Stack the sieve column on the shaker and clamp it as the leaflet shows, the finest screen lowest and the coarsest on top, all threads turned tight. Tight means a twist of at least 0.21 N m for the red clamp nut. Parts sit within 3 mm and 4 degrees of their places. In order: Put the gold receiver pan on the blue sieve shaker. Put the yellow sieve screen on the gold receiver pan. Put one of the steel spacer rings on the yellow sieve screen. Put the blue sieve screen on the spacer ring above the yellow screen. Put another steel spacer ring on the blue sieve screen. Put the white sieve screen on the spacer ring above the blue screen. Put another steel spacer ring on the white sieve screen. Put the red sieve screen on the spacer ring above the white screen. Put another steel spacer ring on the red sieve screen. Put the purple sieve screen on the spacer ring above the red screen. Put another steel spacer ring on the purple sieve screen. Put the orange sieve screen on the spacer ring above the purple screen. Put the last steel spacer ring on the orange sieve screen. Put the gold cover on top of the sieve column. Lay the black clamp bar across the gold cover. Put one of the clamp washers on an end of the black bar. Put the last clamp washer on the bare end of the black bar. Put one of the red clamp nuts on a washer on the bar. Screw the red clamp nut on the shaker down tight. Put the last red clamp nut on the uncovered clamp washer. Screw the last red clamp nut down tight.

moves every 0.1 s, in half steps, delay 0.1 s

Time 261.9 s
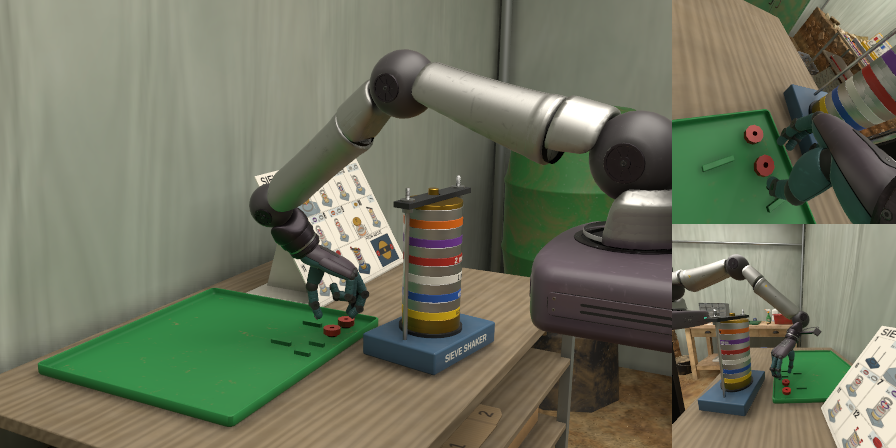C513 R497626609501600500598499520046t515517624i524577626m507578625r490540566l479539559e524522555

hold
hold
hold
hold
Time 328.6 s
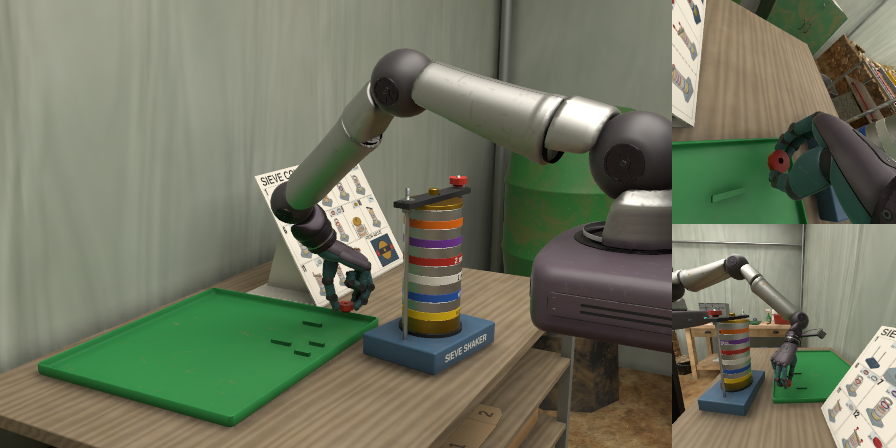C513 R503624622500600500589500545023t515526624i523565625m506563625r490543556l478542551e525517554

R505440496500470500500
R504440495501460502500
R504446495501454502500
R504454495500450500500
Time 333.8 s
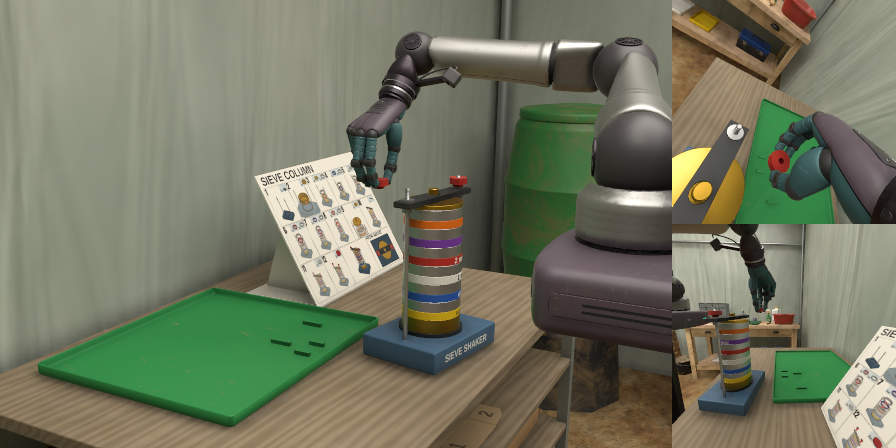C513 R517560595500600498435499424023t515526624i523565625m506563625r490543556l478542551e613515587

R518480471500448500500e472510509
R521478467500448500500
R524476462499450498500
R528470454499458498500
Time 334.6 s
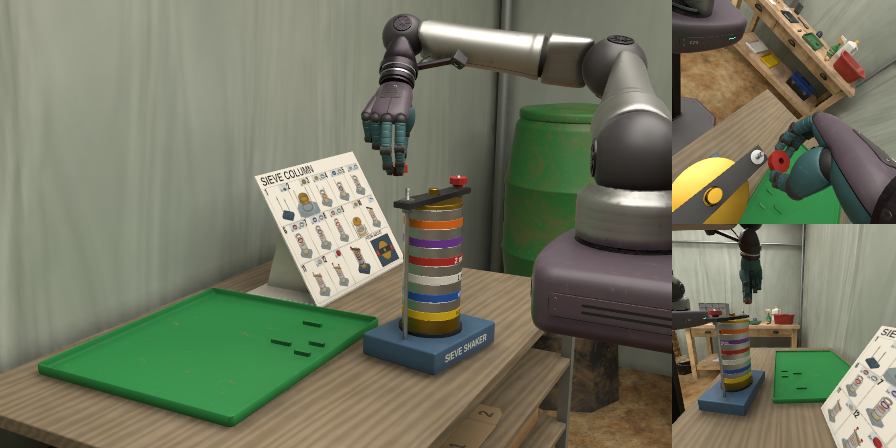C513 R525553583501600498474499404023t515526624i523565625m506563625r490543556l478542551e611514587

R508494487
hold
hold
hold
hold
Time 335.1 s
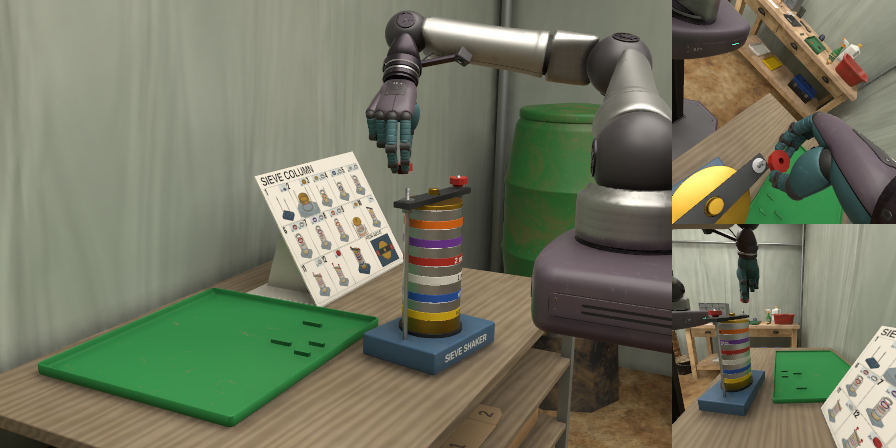C513 R526552582501600498474498403023t515526624i523565625m506563625r490543556l478542551e612513587

hold
hold
R502498496
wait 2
R504504495
R505512494501498502500
R511520492502498503500
R513524490504500505500
R511522492504500505500
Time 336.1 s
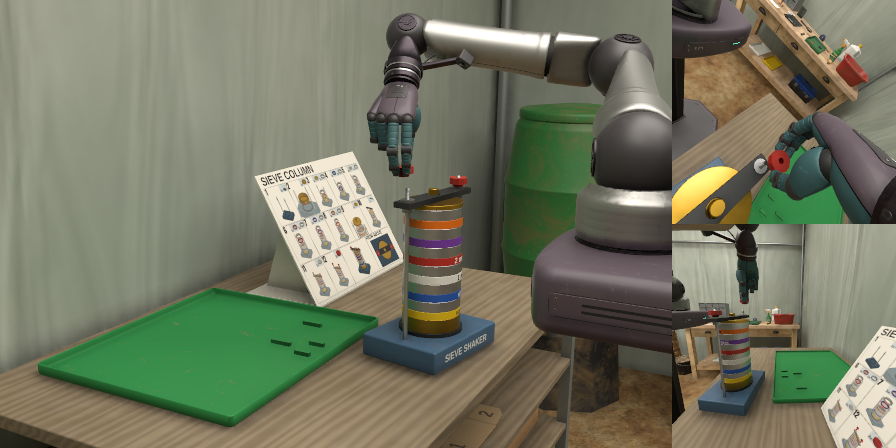C513 R526554582501600498474499403023t515526624i523565625m506563625r490543556l478542551e613514587

R508520494
R504516495e507514502
R502512496
hold
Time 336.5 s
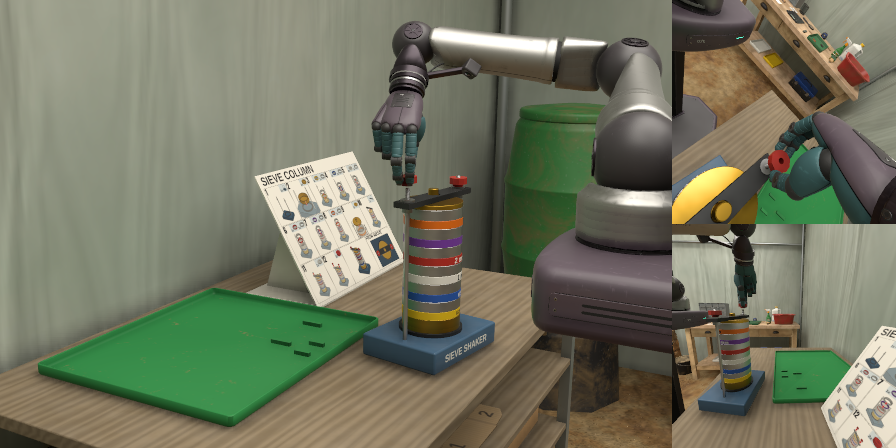C513 R528557581499600500474500403023t515526624i523565625m506563625r490543556l478542551e616516586

hold
hold
R503500498
hold
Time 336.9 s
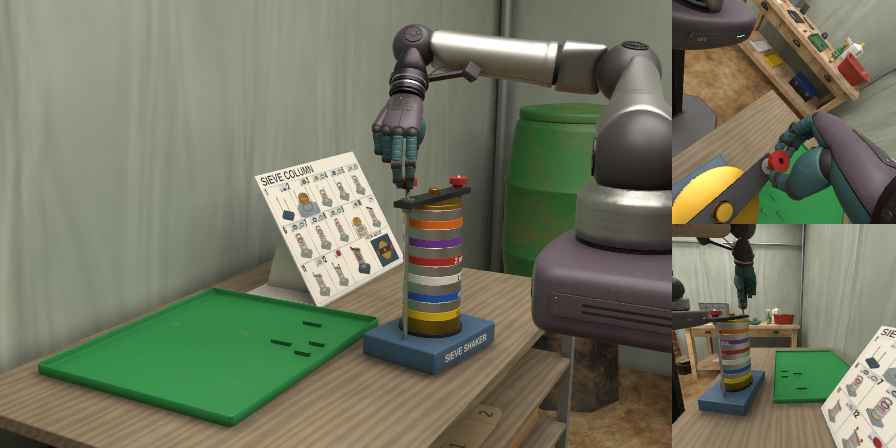C513 R528558581499600500474500403023t515526624i523565625m506563625r490543556l478542551e616517587

hold
R502500499
hold
R502502499
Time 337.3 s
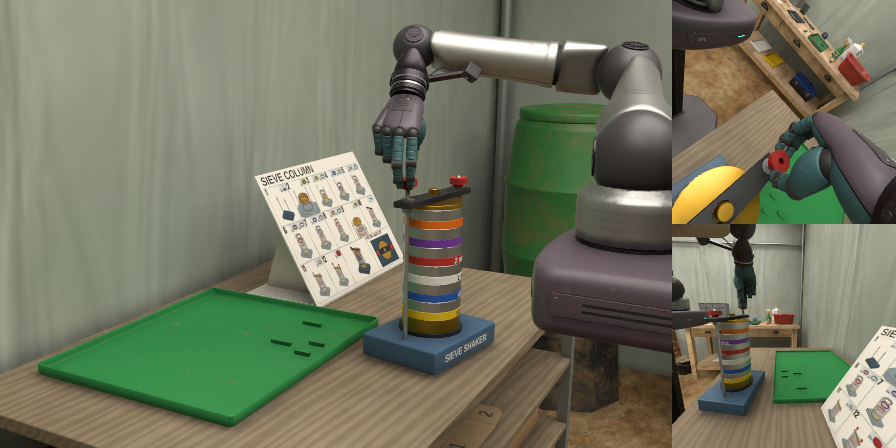C513 R528558581499600500475500403023t515526624i523565625m506563625r490543556l478542551e616517587

R500504497
R500508497
R502512499
R502514499
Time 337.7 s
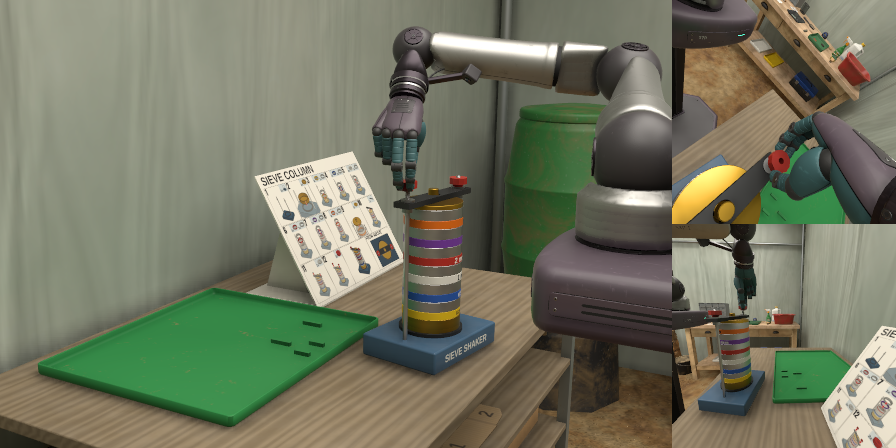C513 R528559581499600500475500403023t515526624i523565625m506563625r490543556l478542551e616517587

R502514499500504497500
R502510499500522497500
R500506497500546497500
R503502498500580500500e576480468
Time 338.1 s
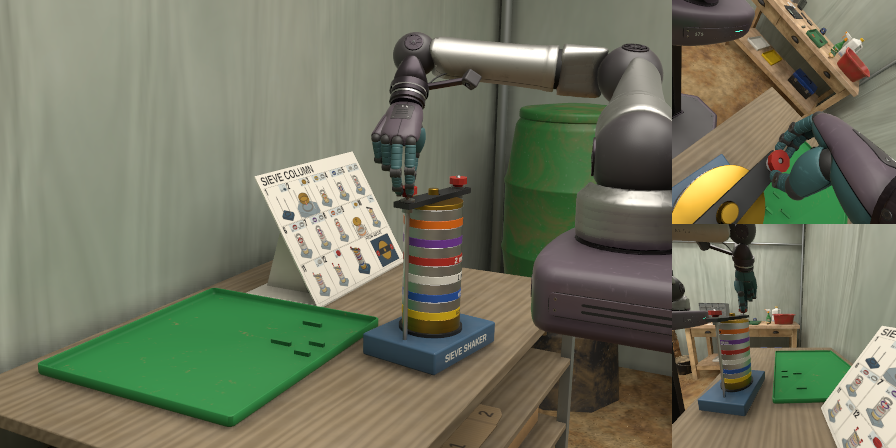C513 R528561581500600500469500405023t514526624i523565625m506563625r490543556l478542551e617518587

R502500499500608500500
R502500499501628502500t502517495i500493498
R502500499501638502500e599410412
R503500498500640503500
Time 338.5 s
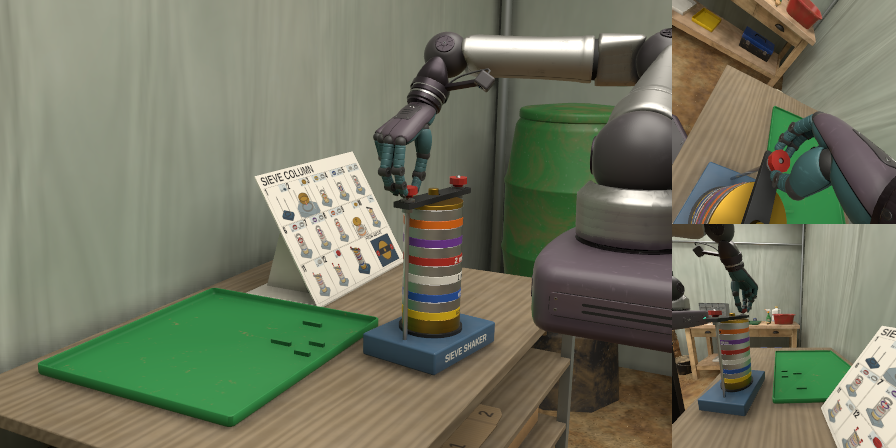C513 R528562581501600501417501445023t514527624i525565625m506564625r490543556l478542551e633508577

R502500496500638503500
R502500496500626503500
R502500496500612503500t503516495e454322365
R502500496500602503500e418330359
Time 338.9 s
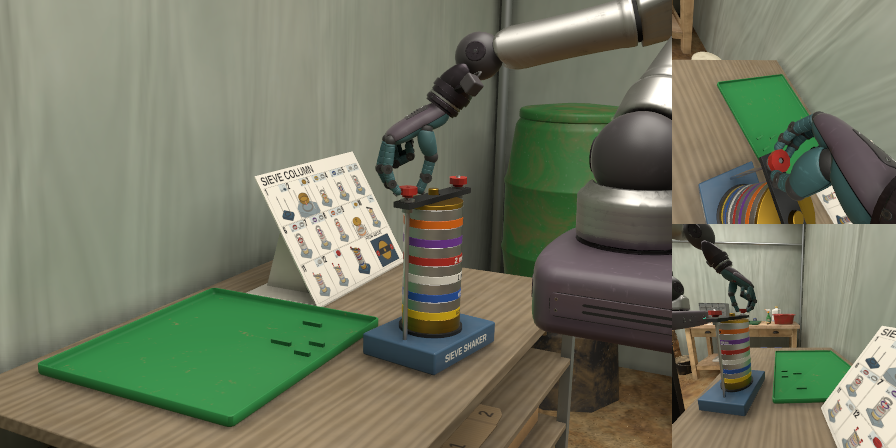C513 R528562581501600500401501513023t513527624i525565625m506564625r490543556l478542551e636483558

R500500497501596502500e388344356
R500500497500594500500t504516496
R501502494500592500500
R501500494500586500500
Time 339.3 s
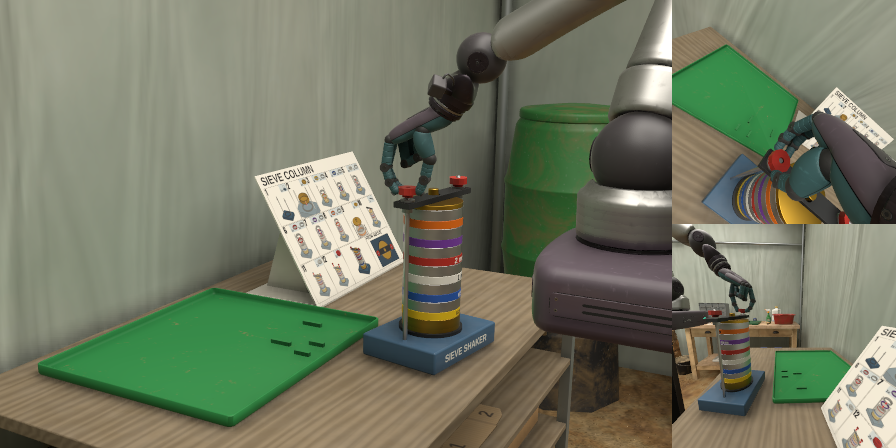C513 R528562581500600499417501555023t514527624i525565625m506564625r490543556l478542551e623464541

R501500494501582502500
R502498496501578502500
R500498497501580502500t505516496e437490459
R500498497502592499500
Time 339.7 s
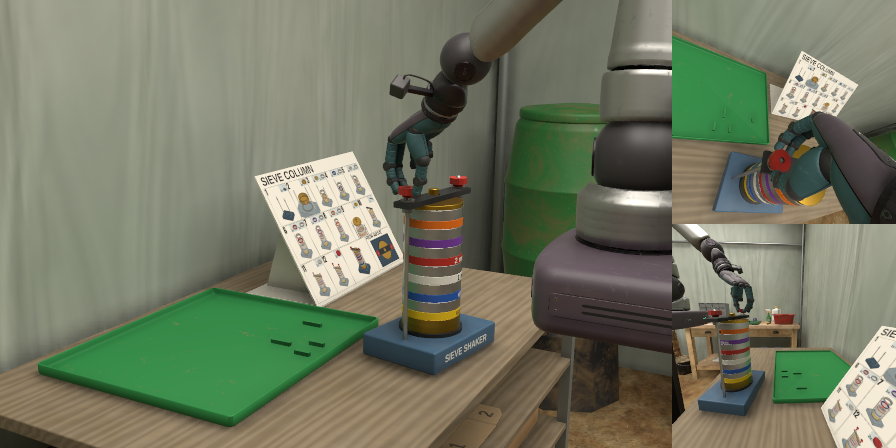C513 R528562581500600499449501586022t513527624i525565625m506564625r490543556l478542551e599452520

R499498498502610499500
R499498498502624499500
R499498498502634499500e443528605
R499498498502638499500
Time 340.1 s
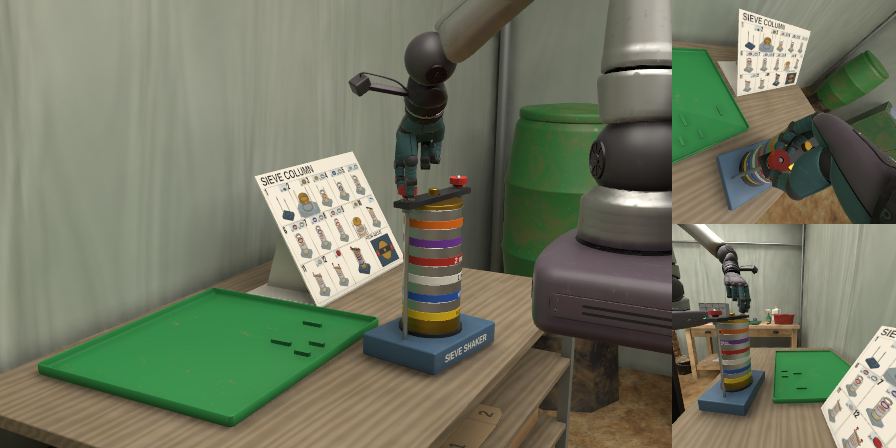C513 R528562581499600499515501599023t515527624i525565625m506564625r490543556l478542551e591454527

R499498498500640497500
R498498497500642497500e420550600
R498498497500642497500
R499498498499642496500
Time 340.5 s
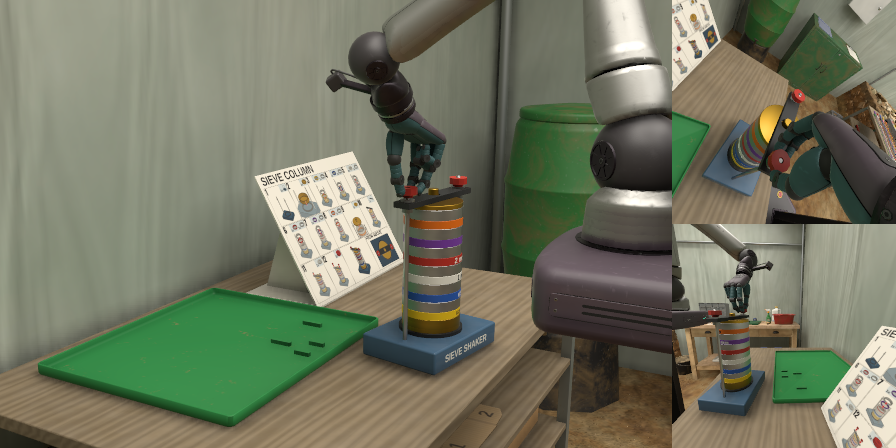C513 R528562581498600500579501561023t515527624i525565625m506564625r490543556l478542551e579461542

R499498498498638497500t505516496i498492498
R499498498498622497500e446536535
R499498498499598498500e454522512
R500498500499564498500
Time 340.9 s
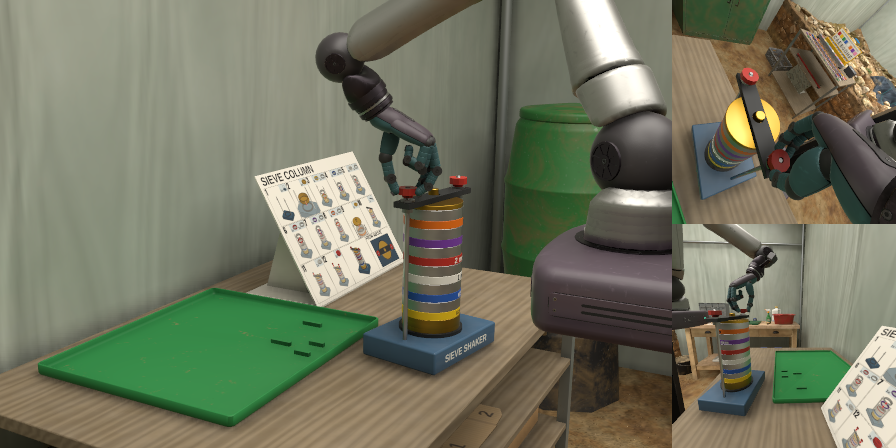C513 R528562581500600500600500503023t515527624i524565625m506564625r490543556l478542551e572466549

hold
R500498500
R500498500500506500500
hold
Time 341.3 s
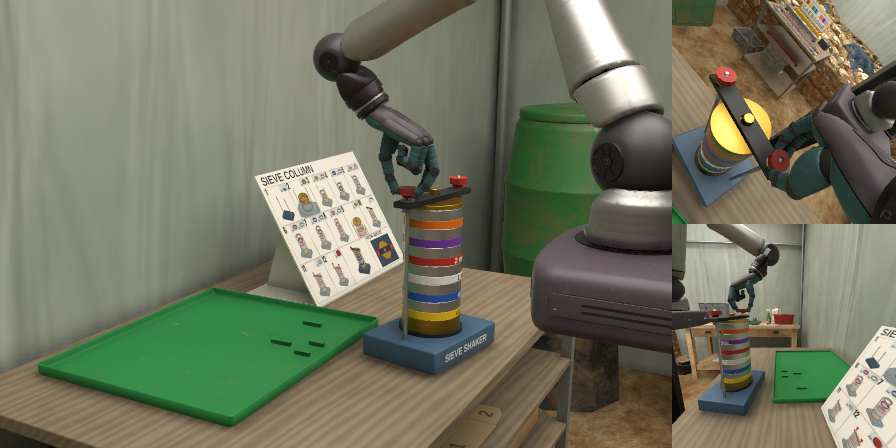C513 R528562581500600500598500482023t516527624i524566625m506564625r490543556l478542551e568467549

hold
hold
R500498500498476501500t503513497i499492498m500494498e492490476
R500498500498448501500t501505499i499497499m500498499
R500498500500412500500t500499500i500501500m500501500
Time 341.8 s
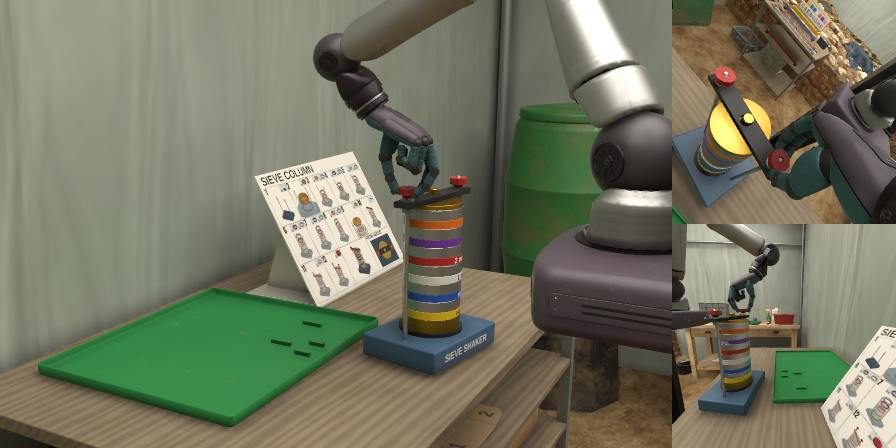C513 R528562581500600500599500483023t516527624i524566625m506564625r490543556l478542551e568467548

R501498502500382500500t500497500i500503500m500503500
R501498502500362500500t500495500i500504500m500505500
R502498499500352500500t499494500i500505500m500508500r500499502l500499501
R500498497502350499500t499497500i500503500m501506499r500498506l501498505
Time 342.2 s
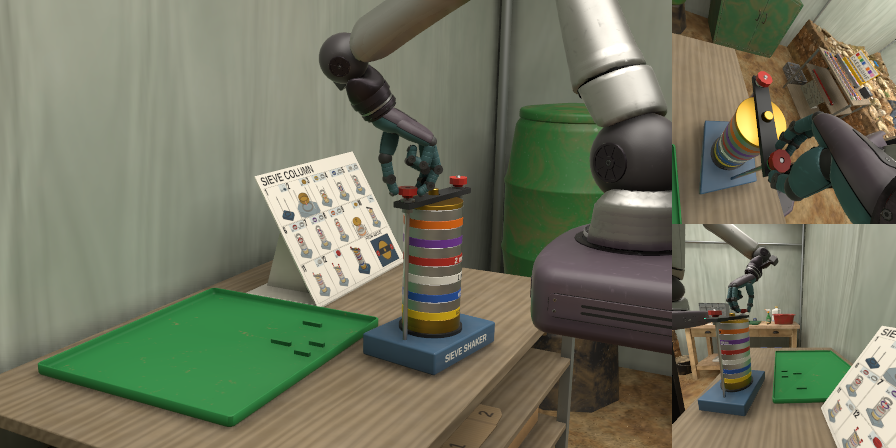C513 R528562581499600500589501546032t516523624i524570625m505569626r490543556l478542551e574460536

R502498496502348499500m501503500r500498504l500499504e583456413
R502498496502348499500m501500500r500497504l500499503
R504498495502352499500m500499500r500498504l500500502
R504498495503370500500
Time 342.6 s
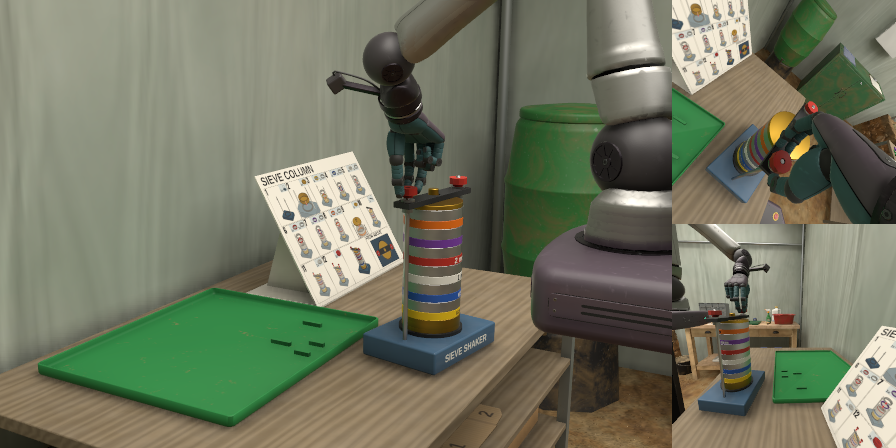C513 R528562581500600499526501597037t515521624i524572625m506573625r490540562l478540555e586453523

R504498495503390500500l501500502
R503498498501406502500r500500502
R503500500501418502500l500500502e528498481
R502498503501428502500r500501501l500500502
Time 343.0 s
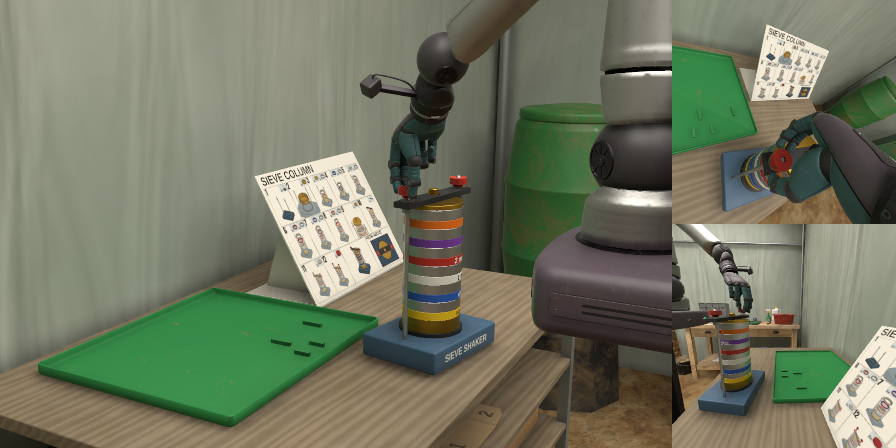C513 R528562580500600499465501594037t515521624i524572625m506573625r490539565l479539558e592452514

R502498503501436502500r500501501
R501498504501440502500
R501498504503440500500
R501498504501436502500e589522579
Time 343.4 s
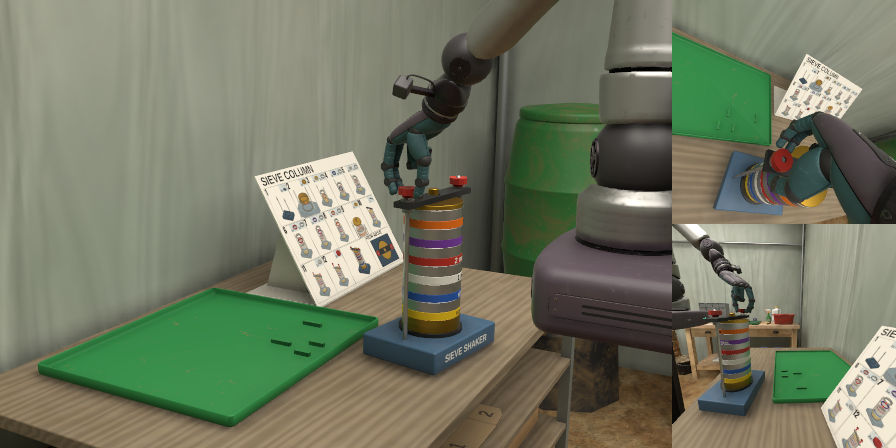C513 R528562580501600499434501576037t515521624i524572625m506573625r490540566l478539559e599452519

R502496503501418502500e621546612
R503494500501400502500e642572636
R504494502501380502500e638598652
R501494502501364504500e618624662
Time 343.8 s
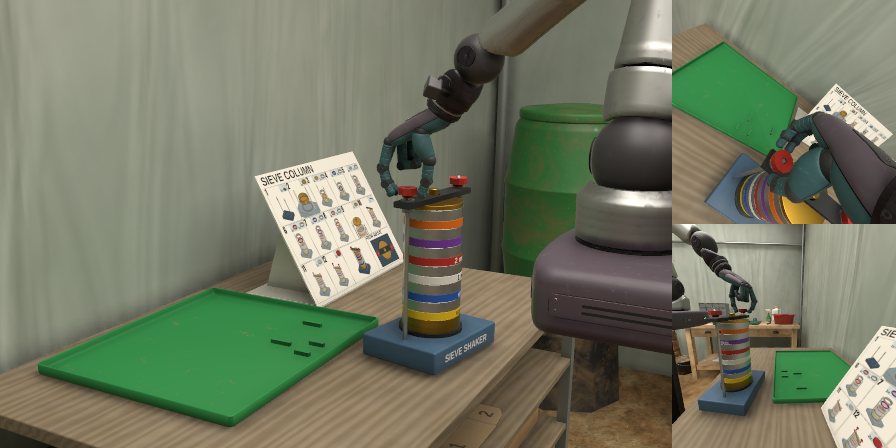C513 R528562581501600499408501539037t515521624i524572625m506573625r490540566l478539559e618461538

R501498502500354503500
R500500500500350503500
R503502500500348503500
R503502500500350500500t500502500i500497500m500498500
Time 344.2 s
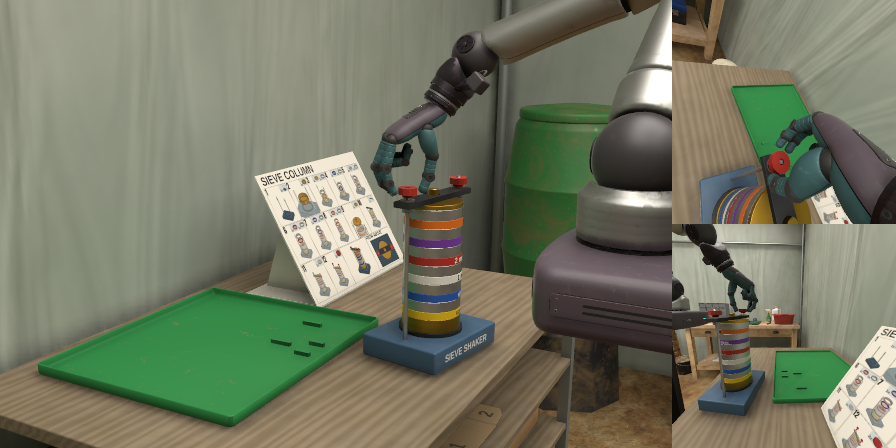C513 R528561581500600500407500463037t515521624i524572625m506573625r490540566l478539559e627483563

R502502499500364500500t500504500i500495500m500495500
R500502497500388500500t500504500i500495500m500495500
R500502497500424500500t500504500i500495500m500495500
R500500497500458497500t499504500i500495500m500495500
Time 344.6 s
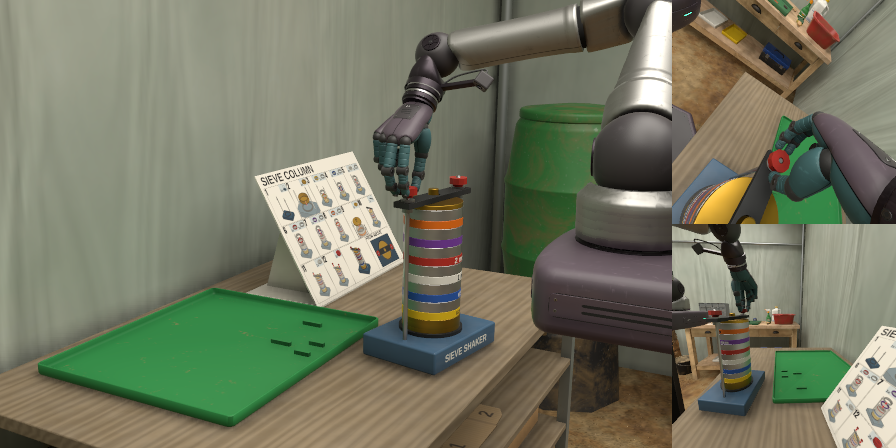C513 R528562581499600500454499411028t516525624i524568626m506568625r490540566l478539559e618496577

Rt499499500i499500500m500495500
Rt500504499i499497499m500498499
R502500499500514500500t500511497i499494498m500496497r500500497l500500498
R502500499500538500500t501514496i499493498m500495497l501500497
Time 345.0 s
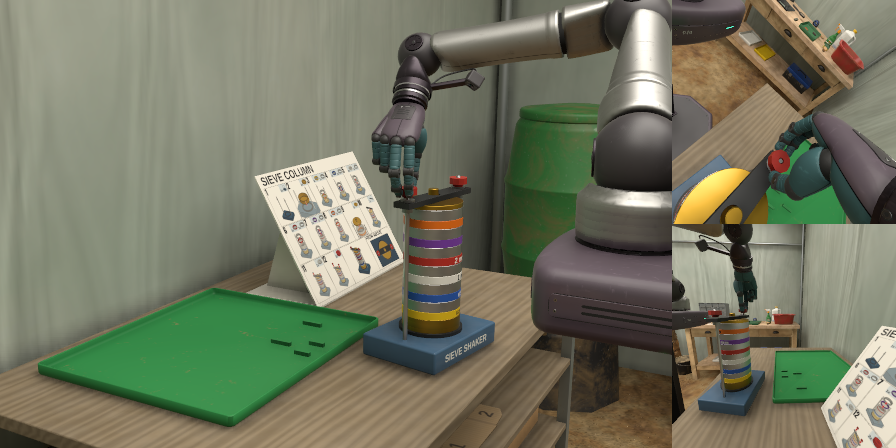C513 R528562581500600500465500406026t516525624i524566626m506566626r490540566l478539559e615496578

R503500498500576500500t500511497r500500497
R500498497500608500500r500500497l501501498e572438429
R500498497501632502500t501511498r500500497l500500498
R500498497501644502500t501512497i499493498m500494498r500500497l500500498
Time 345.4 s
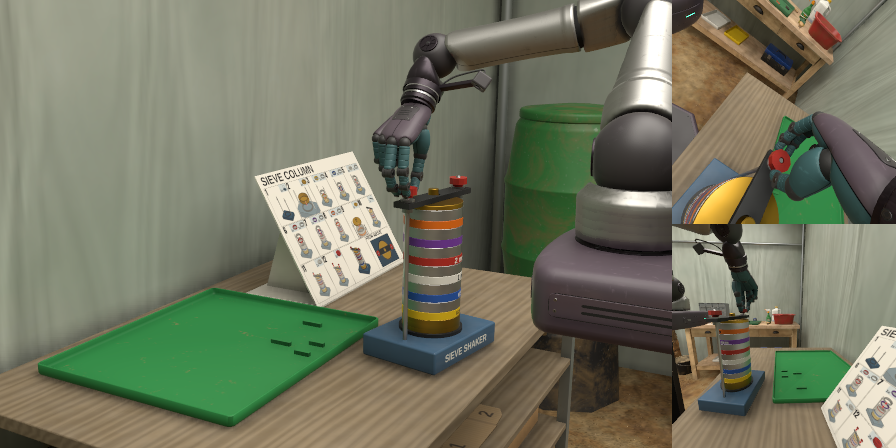C513 R528562581500600500437500422024t515526624i524565625m506566625r490540562l479540556e622491573

R500498497501648502500t502515497m500493498r500500497l500500498
R500498497500646503500t502516496i499492498l500501498
R502500499500640503500r500501497l500501498
R502500499501634502500t503517495m499492497l500501498e378374326
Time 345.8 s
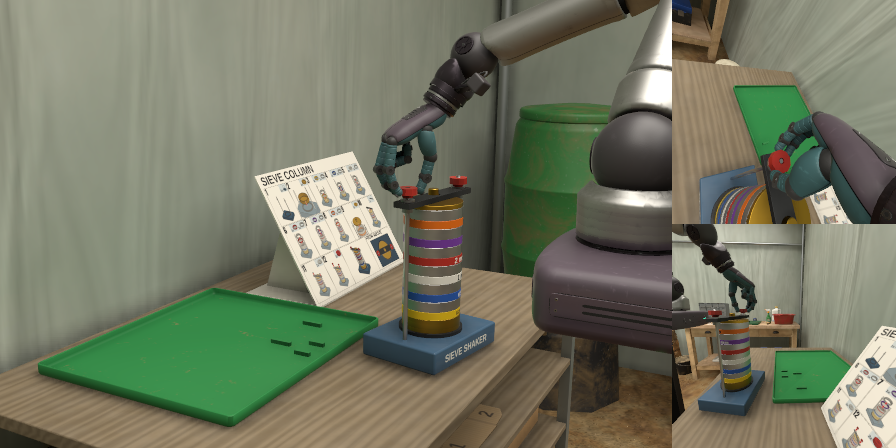C513 R528562581501600500400501500024t514526624i524564625m506566625r490540559l479541553e623467545

R502500499500622500500
R502500499503598500500t504516496r499501499l500501499
R502498499501572502500
R502498499501554502500
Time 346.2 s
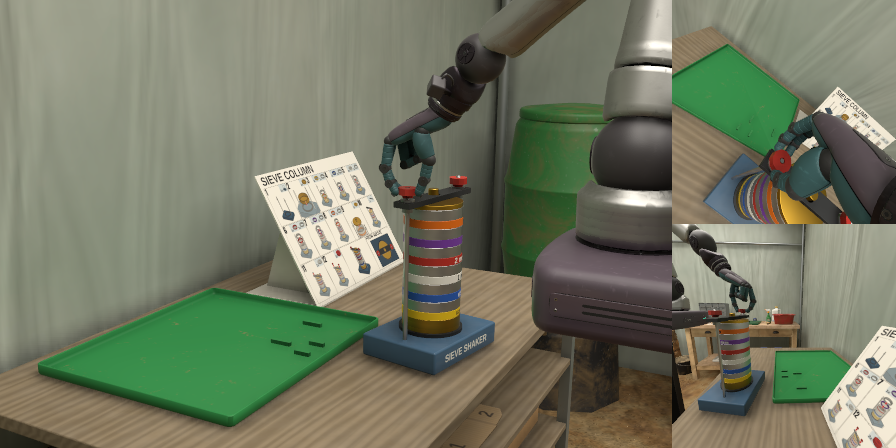C513 R528562581501600499419501559023t514527624i524564625m506566625r490541557l478542551e602453522

R502498499501546502500i498492498r500502499
R500498497500544500500
R500498497500542500500
R500498497502544499500
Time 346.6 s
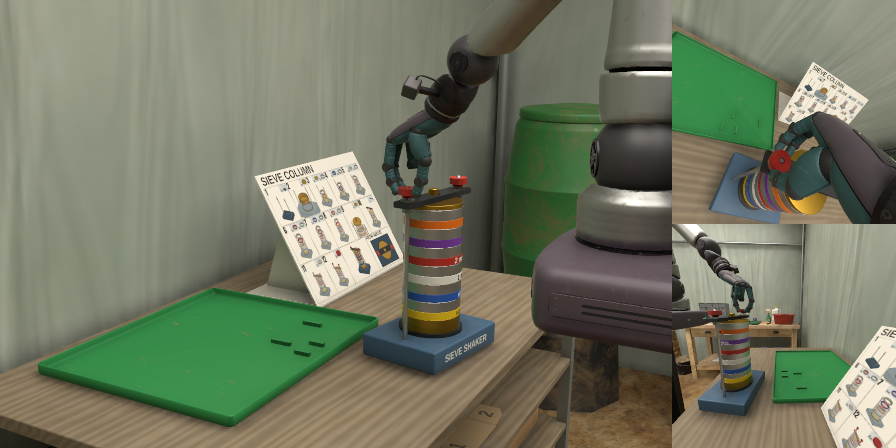C513 R528562581499600499438500578023t515527624i524565625m505566625r490543556l478542551e593452514

R500498497502552499500
R500498497502562499500
R502498499502570499500
R500498500502576499500e469504515
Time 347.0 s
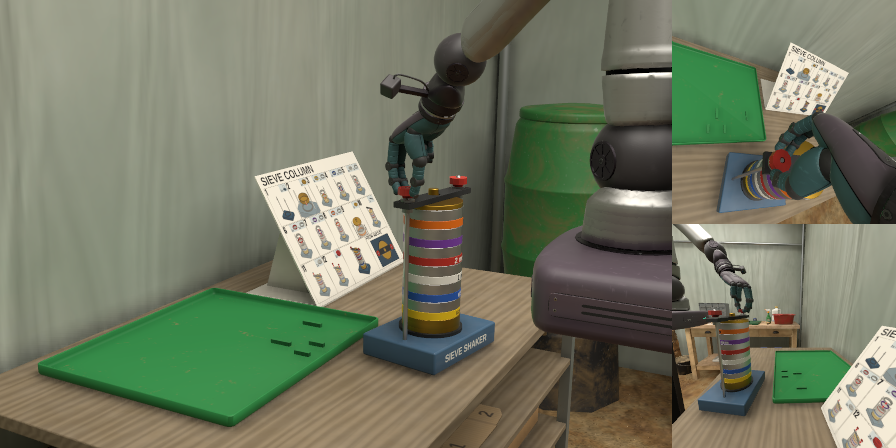C513 R528562581499600499459501591023t515528624i524565626m505566625r490543556l478542551e591451512

R500498500502596499500
R500498500500620497500
R500498500500638497500
R499498498500646497500
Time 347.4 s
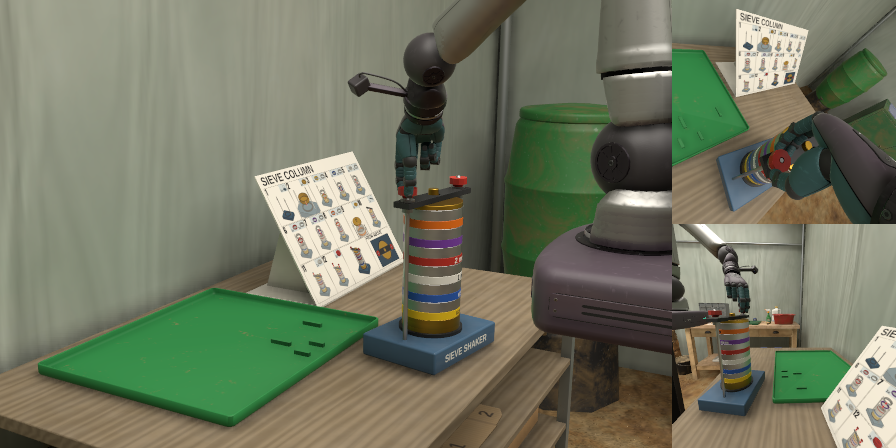C513 R528562581498600499517501599023t515527624i524565626m505566625r490543556l478542551e582453519

R500498497499650496500
R500498497499650496500
R500498497498650497500
R500498497498646497500
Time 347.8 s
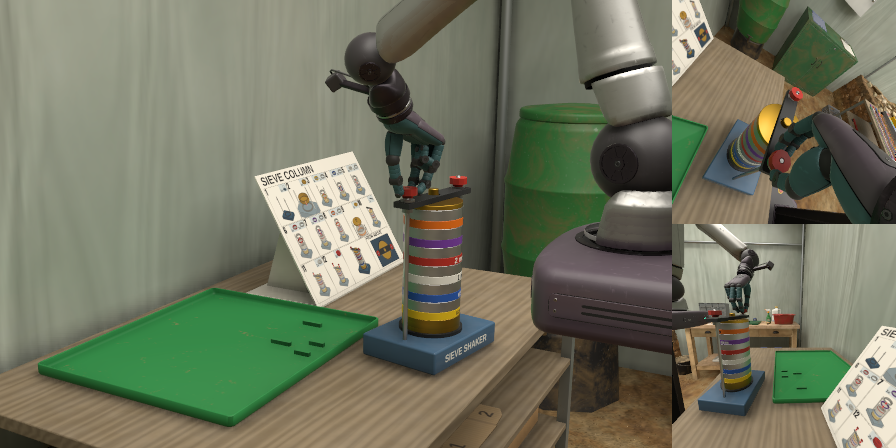C513 R528562581498600500583501555023t515527624i524565626m505566625r490543556l478542551e568459529

R500498497498628497500
R500498497498602497500
R500498497498566497500
R500498497499530498500t502512497i499493498m500494498
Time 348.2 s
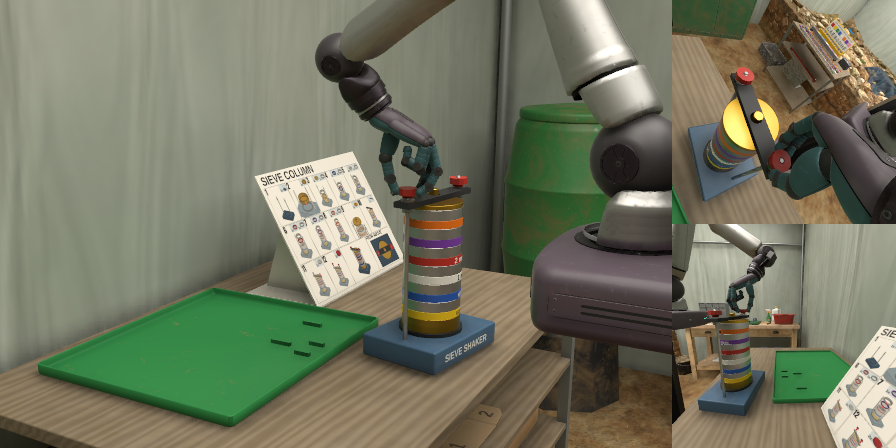C513 R528562581499600501600501491023t515527624i524565626m505566625r490543556l478542551e560464536

R500498497500490500500t500504499i500498499m500498499
R500498497500454500500t500499500i500501500m500501500
R500498497500414500500t500497500i500503500m500503500e530476470
R502498499500384500500t499495500i500504500m500505500
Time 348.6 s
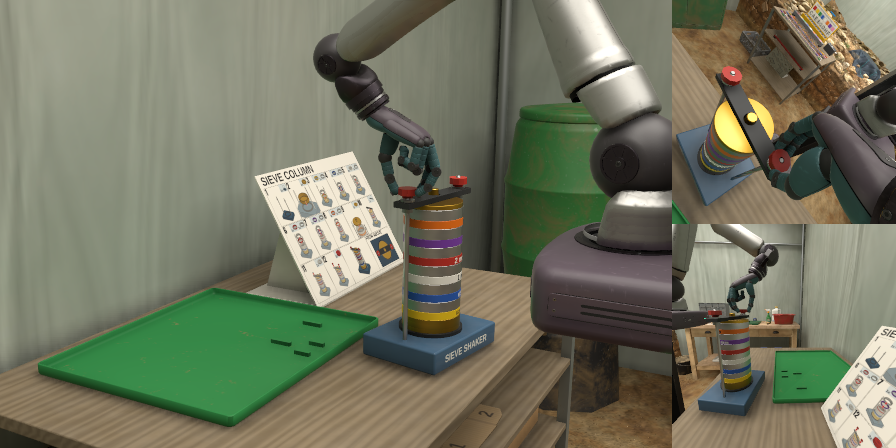C513 R528562581500600500600500496026t516526624i524567626m505567625r490543556l478542551e561463534

R502498499500362500500t499495500i500506500m500505500r500498504l501498503
R502498499500352500500t499497500i500504500m501503500l500499503
R502498499502348499500r500498507l500498505
R502498499502348499500r500500504l500499503
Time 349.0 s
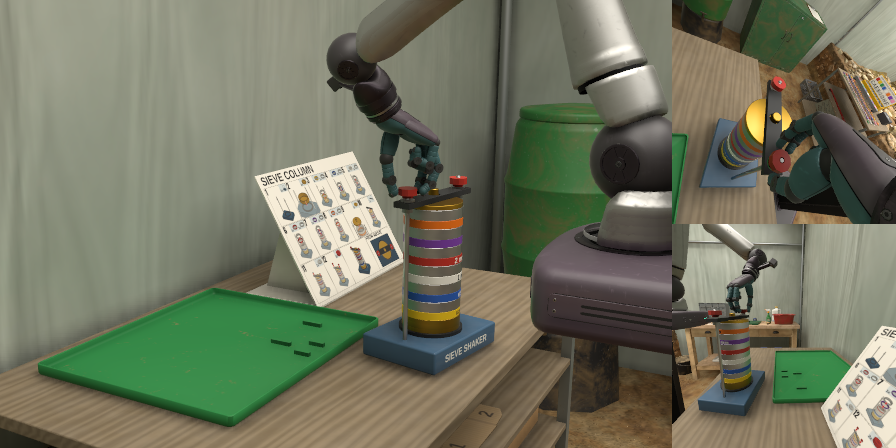C513 R528562581499600500583501556036t515521624i524572626m506572625r490541559l478541553e569458528

R500498497502348499500r500500504
R502498496502352499500t500501500l501500502
R502498496503374500500r500500502
R505498496501400502500r500500502
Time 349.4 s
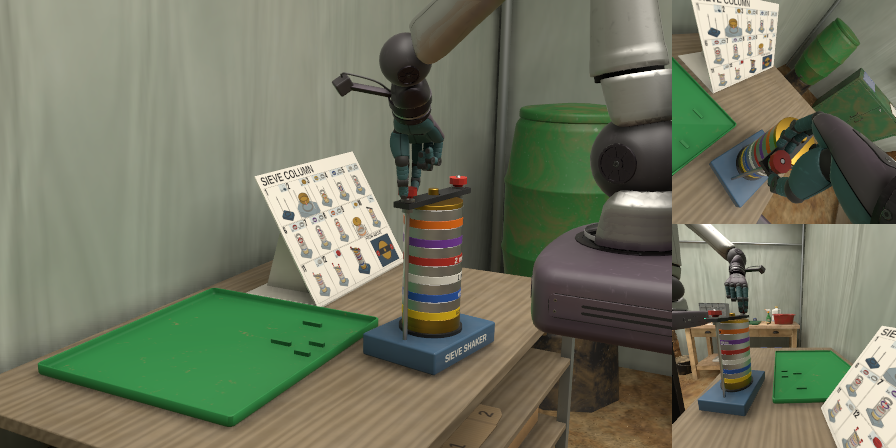C513 R528562581500600499505501600036t515521624i524573626m506572625r490541564l479540557e586452515

R503498498501420502500l500500502
R503498500501430502500r500499501
R501498502501436502500e524498502
R502498503501442502500
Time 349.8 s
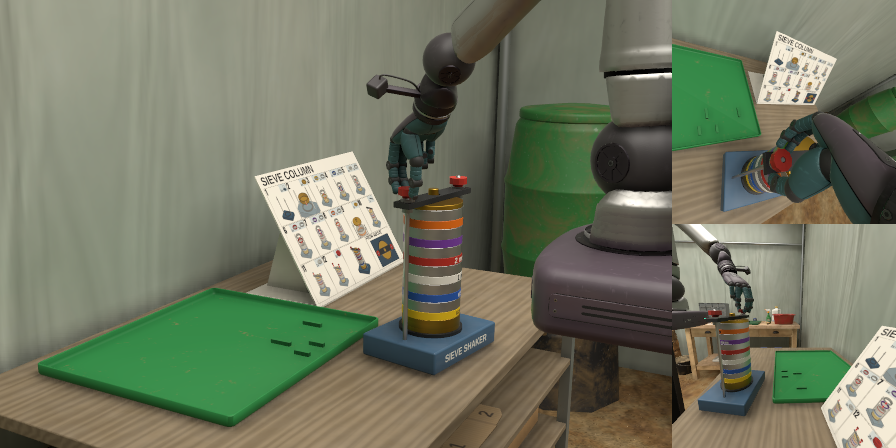C513 R528562580500600499460501592036t515522624i524573626m506572625r490540566l478539559e590452512

R502498503501446502500
R502498503503448500500
R502498503503450500500
R502498503503452500500
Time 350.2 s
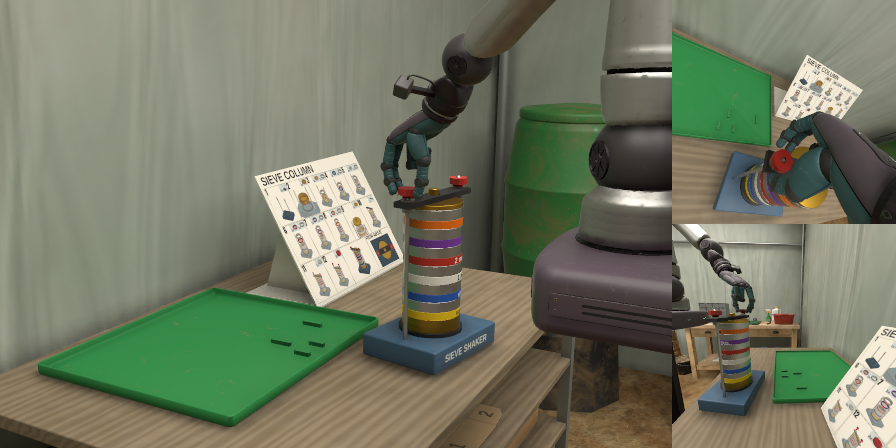C513 R528562581500600499435501576036t515522624i524573626m506572625r490540566l478540560e594452515

R502498503501448502500
R501498502498432501500e578522581
R501498502498416501500
R501496502500398503500
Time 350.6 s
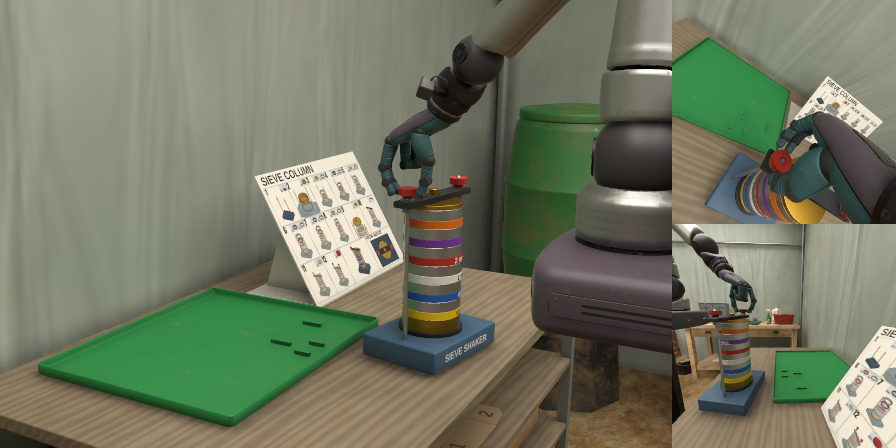C513 R528562581501600499415501552036t515522624i524573626m506572625r490540566l478540560e604454526

R501494502502380503500e605576641
R501496502502364503500
R503498500501354502500
R503500500500350500500
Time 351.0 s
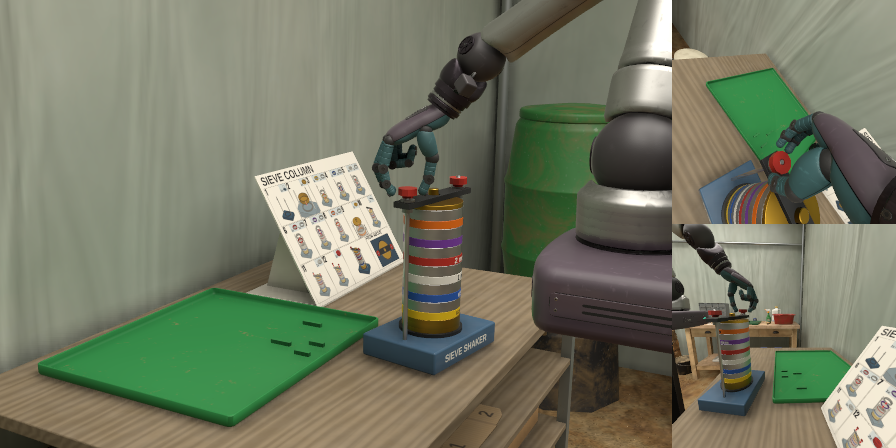C513 R528561581500600500401500489036t515522624i524573626m506572625r490540566l478540560e619467549

R504502502500350500500
R503502500500356500500t500505500i500494500m500495500
R503502500499376498500
R502502499499404498500i500494500m500495500
